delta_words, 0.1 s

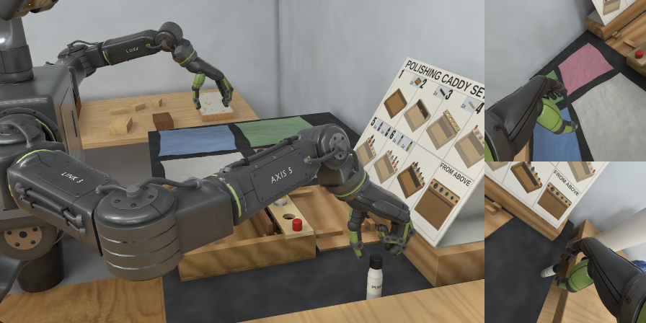R 201 462 711, 0 100 0, 98 0 20, 38, tips 15 20 124, 23 74 125, 6 73 125, -10 41 66, -22 39 60. L -106 401 1404, 0 100 0, -98 -1 -21, 65, tips 15 -7 124, 21 -87 125, 4 -87 125, -13 -87 122, -28 -90 109. Base. Camera 591, -2 39 92, 100 5 0

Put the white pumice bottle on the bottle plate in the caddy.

R right 1 down 5 away 1 open 1t500500500i500501500m500500500r500500499l500500500 L right 0 close 1t500500500i500500500m500500500r500500500l500500500 B500500500
